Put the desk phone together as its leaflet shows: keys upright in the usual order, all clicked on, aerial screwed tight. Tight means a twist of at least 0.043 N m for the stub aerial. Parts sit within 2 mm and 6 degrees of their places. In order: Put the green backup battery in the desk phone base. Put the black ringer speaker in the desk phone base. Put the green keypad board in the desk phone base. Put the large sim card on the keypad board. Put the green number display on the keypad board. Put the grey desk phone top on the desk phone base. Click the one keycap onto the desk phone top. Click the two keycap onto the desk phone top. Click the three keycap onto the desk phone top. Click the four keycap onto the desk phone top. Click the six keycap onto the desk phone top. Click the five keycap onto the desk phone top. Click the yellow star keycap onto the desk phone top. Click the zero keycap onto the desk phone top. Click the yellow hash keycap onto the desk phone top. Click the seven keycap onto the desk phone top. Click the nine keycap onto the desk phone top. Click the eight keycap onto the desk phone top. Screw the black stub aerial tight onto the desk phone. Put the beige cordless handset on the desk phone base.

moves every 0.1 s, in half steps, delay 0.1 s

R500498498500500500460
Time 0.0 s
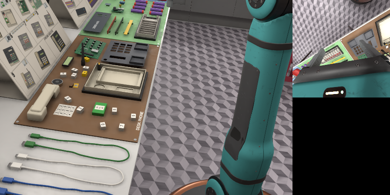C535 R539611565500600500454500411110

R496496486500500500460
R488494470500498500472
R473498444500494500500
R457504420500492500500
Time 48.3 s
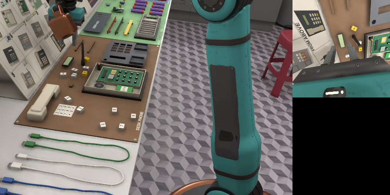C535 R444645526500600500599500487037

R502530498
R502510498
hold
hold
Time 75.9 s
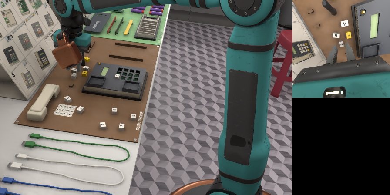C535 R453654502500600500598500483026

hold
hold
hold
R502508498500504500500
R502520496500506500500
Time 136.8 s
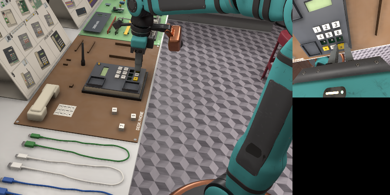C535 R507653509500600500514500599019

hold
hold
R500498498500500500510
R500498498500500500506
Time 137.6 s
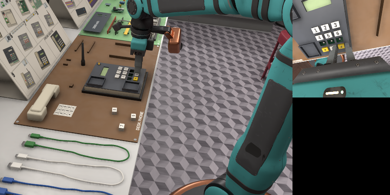C535 R507654509500600500514500599025

R500488498
hold
hold
hold
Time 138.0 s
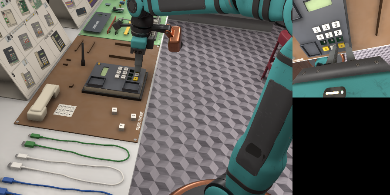C535 R507653508500600500514500599025

R502498500502500500475
hold
hold
hold
hold
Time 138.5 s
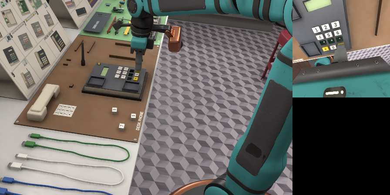C535 R507653509500600500513499599000

hold
R502500498
R502506498
R500508498
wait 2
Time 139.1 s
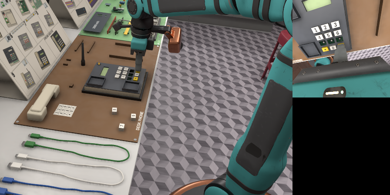C535 R507654509500600500514499599000

R502500498
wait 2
R502506498
R502512498
hold
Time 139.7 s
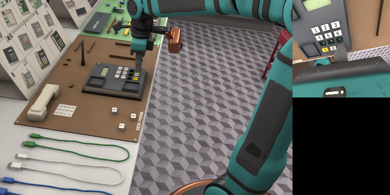C535 R507655509500600501514499599000

hold
R500498494498494500500
R500486486498484500500
R498478470500464500500
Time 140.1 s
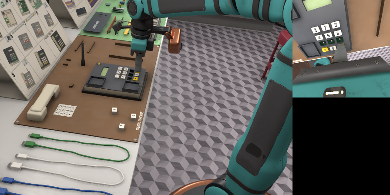C535 R507654508500600500509500600000

R495474454500444500500
R491480440500428500500
R489484434500418500533
R491486432500416502500
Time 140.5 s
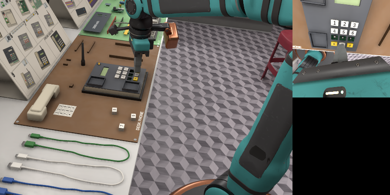C535 R505650498501600500467500594002

R491488432500416502500
R491492432500416500500
R491494434500416500500
R491494434498416500500
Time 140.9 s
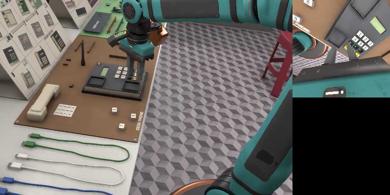C535 R504649487500600501427500568033

R491496432498416500500
R491498432498416500500
R491498432500416502500
R491498434500416502500
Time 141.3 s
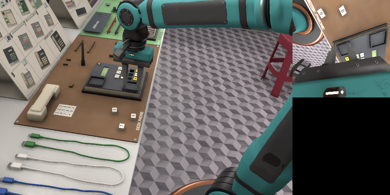C535 R502649473501600501401501512033

R491498432498414502500
R491500432498416500500
R491500432498416500500
R491502434498416500500
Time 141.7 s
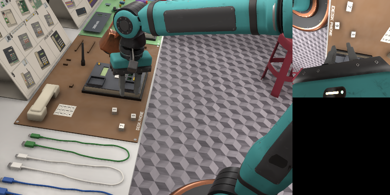C535 R500649460501600501410501457033

R491502434498416502500
R491506434498416502500
R491508432498416502500
R491510434498418500500
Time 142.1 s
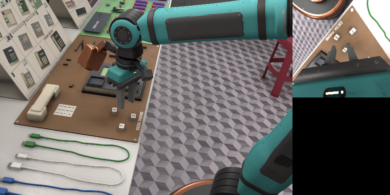C535 R498650448500600501446501416033

R491512440498424500500
R493516452498440500500
R496518466498460502500
R498512482498480502500
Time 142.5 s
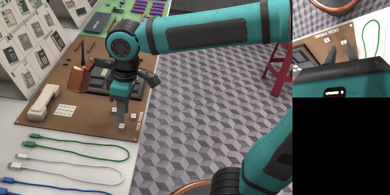C535 R497653439501600501483501402033

hold
hold
R502498500500500500500
hold
hold
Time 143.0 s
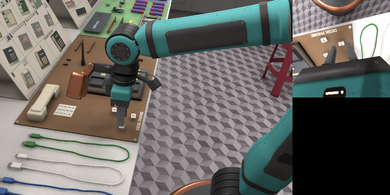C535 R497654438500600500488500401033

hold
R502510498500498500500
R502520498500496500500
R502526498500496500500
R502524498
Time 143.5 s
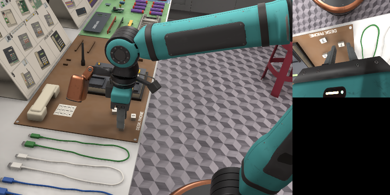C535 R497657438500600500490500400033

R502516498
hold
hold
R502498500500500500467
